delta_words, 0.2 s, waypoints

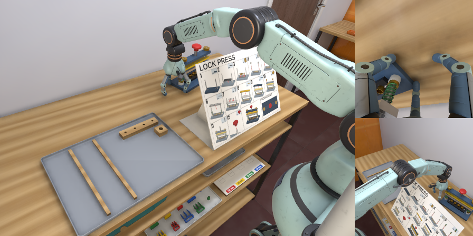R 35 593 925, 5 100 6, -97 3 23, 86, tips 0 -51 146, 45 26 147, -39 30 146. Base. Camera 612, 6 64 77, 100 -9 0

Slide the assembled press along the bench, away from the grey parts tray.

R right 28 down 1 away 25 tipnear 1 cw 1 tipleft 1 open 11t500496500i500500500m483494500 B500500500
